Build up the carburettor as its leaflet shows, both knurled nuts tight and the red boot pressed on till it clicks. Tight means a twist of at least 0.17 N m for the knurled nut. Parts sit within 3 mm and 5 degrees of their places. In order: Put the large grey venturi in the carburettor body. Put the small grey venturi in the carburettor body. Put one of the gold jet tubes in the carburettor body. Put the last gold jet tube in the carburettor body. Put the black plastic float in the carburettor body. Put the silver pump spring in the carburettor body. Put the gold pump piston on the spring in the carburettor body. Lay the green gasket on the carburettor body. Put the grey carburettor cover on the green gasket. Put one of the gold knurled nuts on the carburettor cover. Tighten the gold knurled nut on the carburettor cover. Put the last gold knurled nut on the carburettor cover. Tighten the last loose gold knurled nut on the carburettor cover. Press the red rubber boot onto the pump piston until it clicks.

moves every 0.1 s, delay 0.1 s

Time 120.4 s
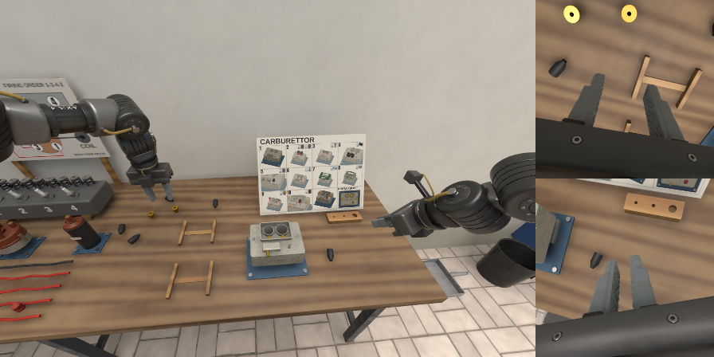C539 R576610342472582550587500549014e646536276 L410619375501600500599499514045e387530322

L454506515500472501500
L462513512500475501500
L469527510500482501500
L475537509501489501500
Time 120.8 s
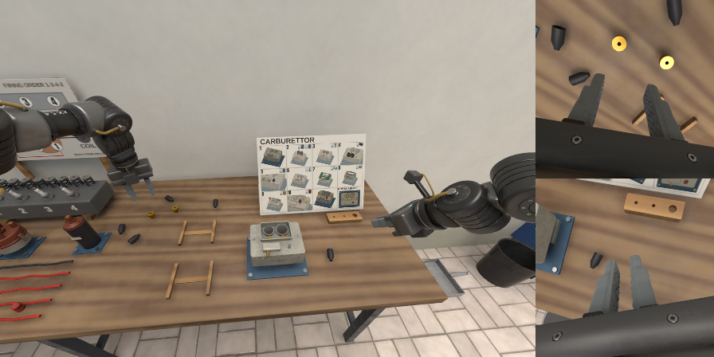C539 R576610342472582550587500549014e646536276 L392623381500600500587500549045e385535322

L484537506501494500500
L492529503500497500500
L499516500500499500500
hold
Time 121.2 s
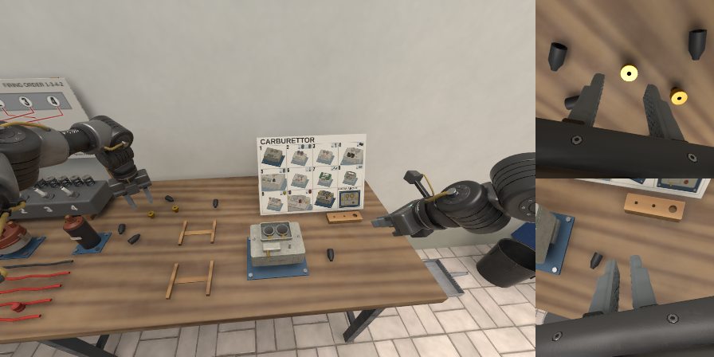C539 R576610342472582550587500549014e647536276 L386637383500600499583500556045e387545325

hold
hold
hold
L502509501
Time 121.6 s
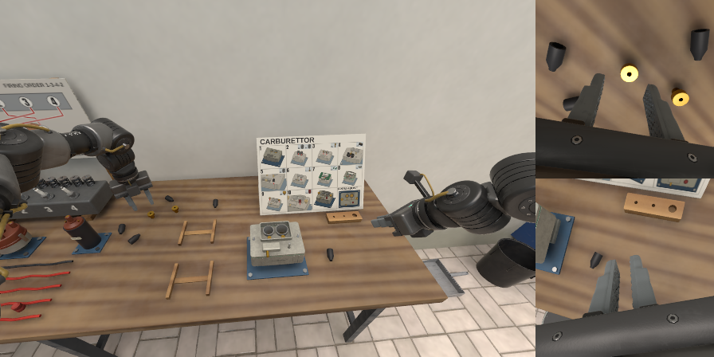C539 R576610342472582550587500549014e646536276 L386637383500600500583500556045e387546325

L504518501
L505524501
L503523501
L502521501
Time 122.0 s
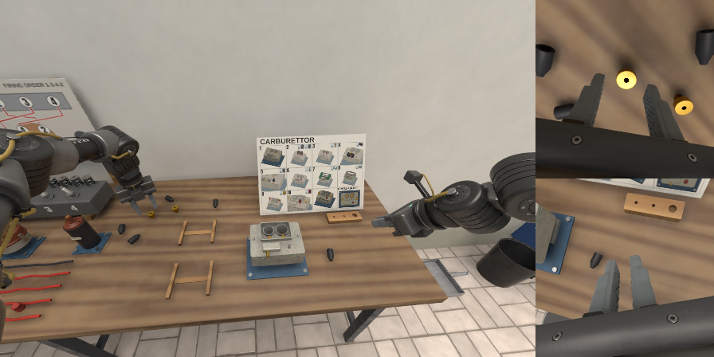C539 R576610342472582550587500549014e646536276 L388644383500600500583500556045e388550326

L500518499
L500511500
hold
hold
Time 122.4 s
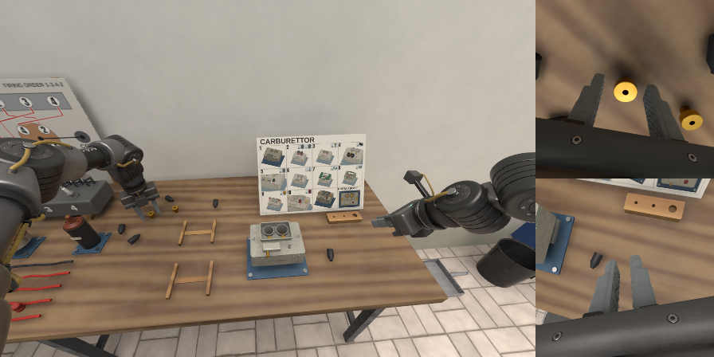C539 R576610342472582550587500549014e646536276 L388650383500600500583500556045e389554327

L500499500500500500460
L500499500500500500460
L500500500500500500460
L500500499500500500461
hold
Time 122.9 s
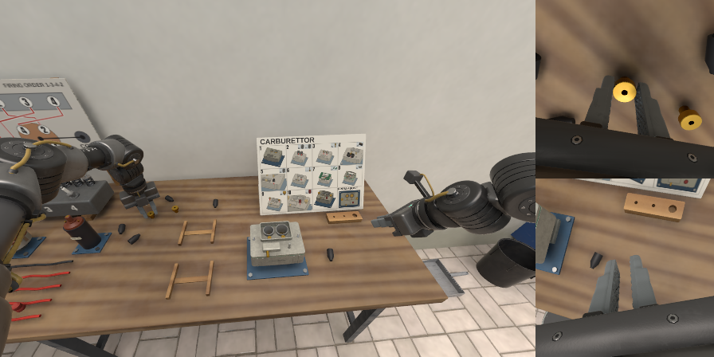C539 R576610342472582550587500549014e646536276 L388650383500600500583500556024e390554327

hold
L500498500
L500490500
L501480500500499500500
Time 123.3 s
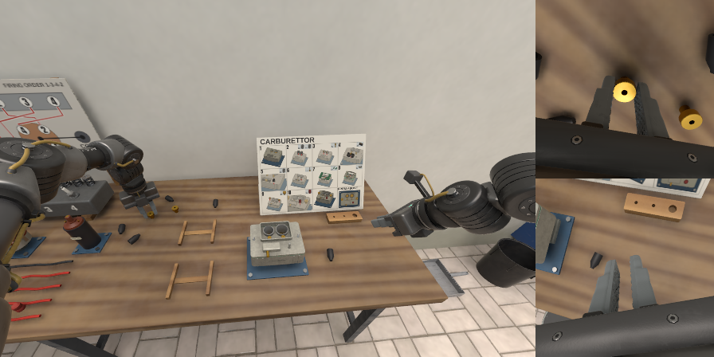C539 R576610342472582550587500549014e646536276 L388650383500600500583500556024e389554327

L504466498500498500500
L509458496500496500500
L512462495500495500500
L511474495500495500500
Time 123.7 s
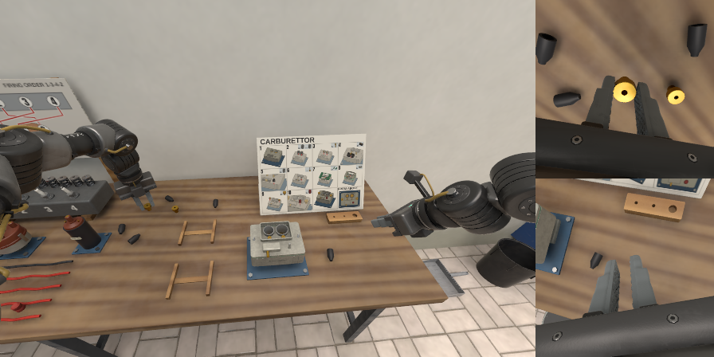C539 R576610342472582550587500549014e646536276 L390636383500600500580500559024e387547325

L507487497
hold
L500500500
hold
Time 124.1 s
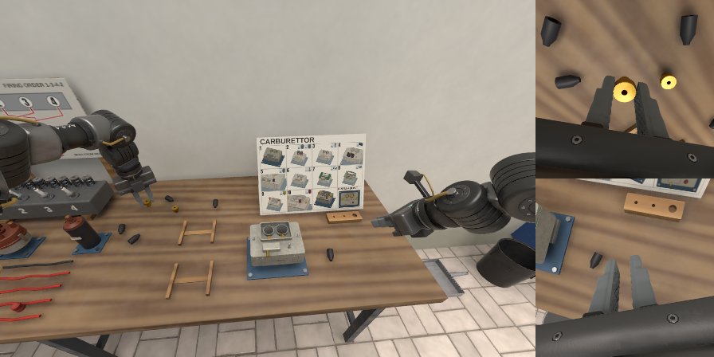C539 R576610342472582550587500549014e646536276 L392631381500600500578500562024e385542323

hold
L508494497500498500500
L516487494500496500500
L529479489500493500500
L539476484500492500500e499482496
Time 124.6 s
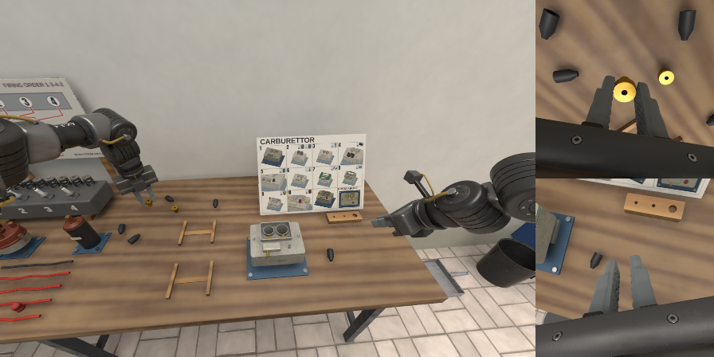C539 R576610342472582550587500549014e646536276 L395629380500600500577500564024e385541323

L547475481500491500500e504477498
L550477480499491500500e509476500
L552481479499490500500e513479503
L552486479499489500500e515484505
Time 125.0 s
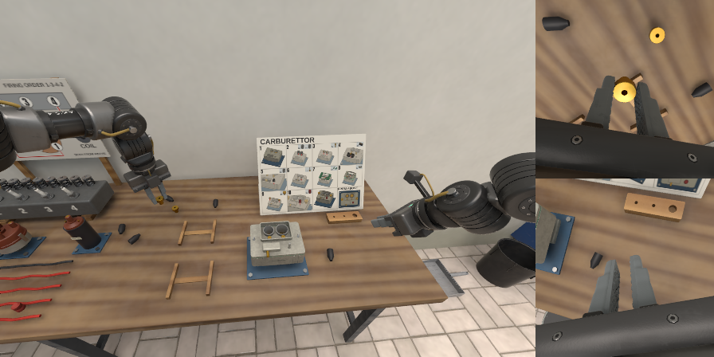C539 R576610342472582550587500549014e646536276 L412620374500600501568500573024e385533322

L553489479499487499500e518486507
L552492480500485499500e521487508
L553494479500485500500e524490510
L553496478499486500500e526495512
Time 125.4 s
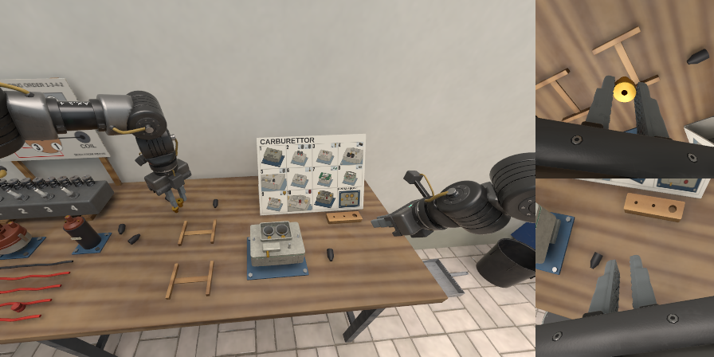C539 R576610342472582550587500549014e646536276 L433615365500600500554500584024e392527324

L554498479499487499500e530496513
L553500479500487499500e535491511
L553500479500488500500e539491511
L553499478500488500500e540494511
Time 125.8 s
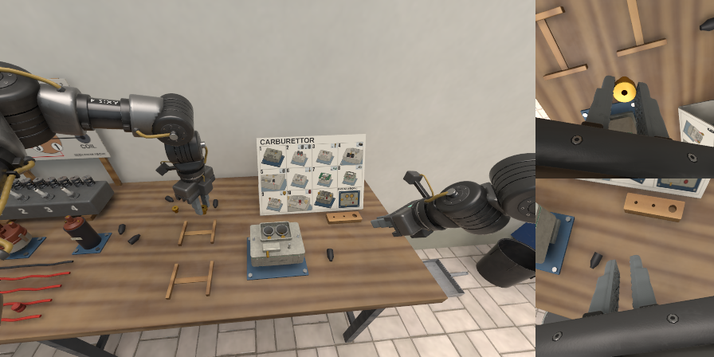C539 R576610342472582550587500549014e646536276 L454614357500600500538500593024e404524329

L554499479500488499500e541500511
L553500479500488499500e542501509
L552501479499489500500e544502508
L548501480499489500500e542502506
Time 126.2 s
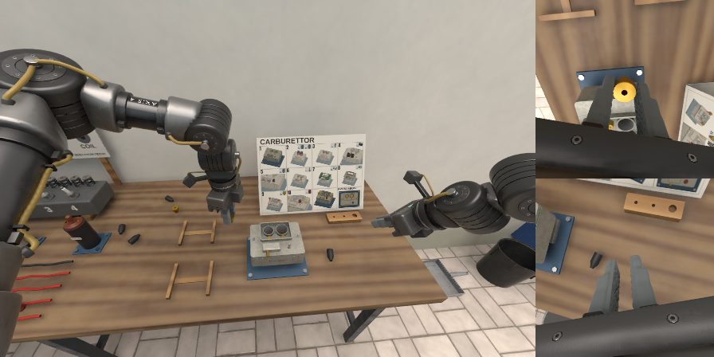C539 R576610342472582550587500549014e646536276 L476614348500600501522500598024e421523333

L536505486500492500500
L519510492500495499500
L507509497500498499500
hold
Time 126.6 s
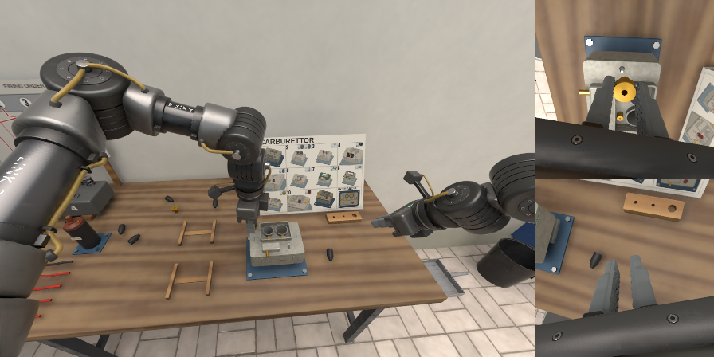C539 R576610342472582550587500549014e646536276 L490616342499600500510500599024e434525335

hold
hold
hold
hold
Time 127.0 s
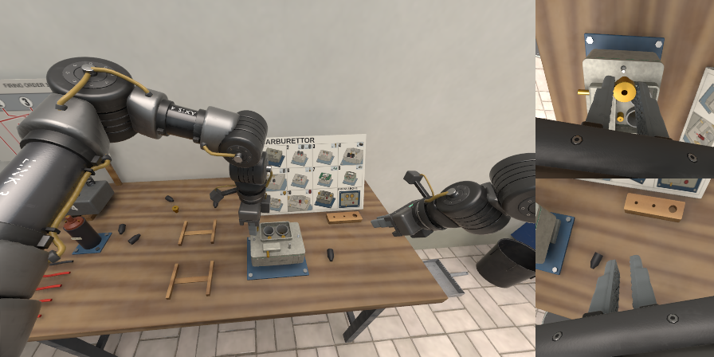C539 R576610342472582550587500549014e646536276 L491617342500600500510500600024e435526335

L498505500
L498510499
L498513498
L499512499
